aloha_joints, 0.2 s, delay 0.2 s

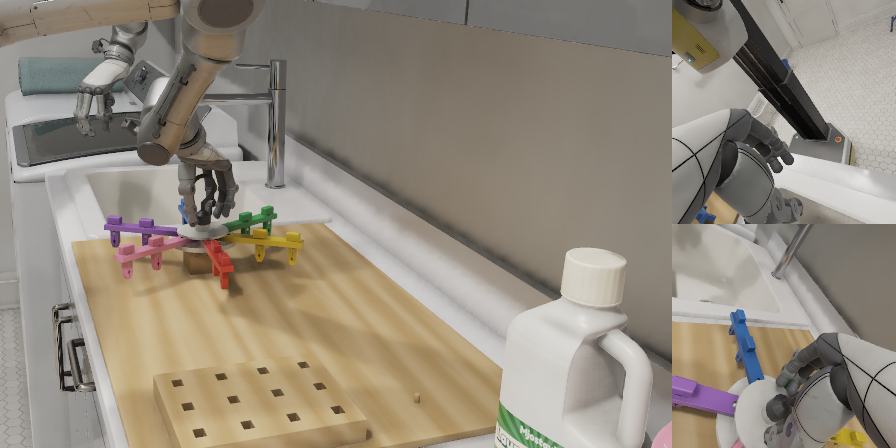R joints 99 37 -121 121 23 -42 105, 546 33 114, 1 -1 -100, 78 63 0, 46, tips 13 20 134, 25 82 135, 6 82 135, -11 83 132. L joints 84 92 -99 102 135 -87 -121, 444 486 186, 0 0 -100, 73 69 0, 38, tips 14 -23 134, 26 -77 136, 7 -77 136, -11 -43 71. Torso joints 888. Base. Camera 146 -1330 541, 42 86 -30, 90 -42 4
[1.473, 1.605, -1.721, 1.775, 2.362, -1.515, -2.116, 0.36, 0.014, -0.023, 0.134, 0.026, -0.077, 0.136, 0.007, -0.077, 0.136, -0.011, -0.043, 0.071, 1.723, 0.653, -2.115, 2.109, 0.399, -0.728, 1.836, 0.45, 0.013, 0.020, 0.134, 0.025, 0.082, 0.135, 0.006, 0.082, 0.135, -0.011, 0.083, 0.132, 0.888, 0.000, 0.000, 0.000]

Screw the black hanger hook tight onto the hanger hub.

[1.471, 1.604, -1.721, 1.772, 2.361, -1.515, -2.119, 0.36, 0.014, -0.023, 0.134, 0.026, -0.077, 0.136, 0.007, -0.077, 0.135, -0.011, -0.043, 0.071, 1.811, 0.627, -2.283, 1.809, 0.256, 0.174, 1.284, 0.45, 0.014, 0.019, 0.134, 0.025, 0.081, 0.135, 0.006, 0.082, 0.135, -0.011, 0.083, 0.132, 0.888, 0.000, 0.000, 0.000]
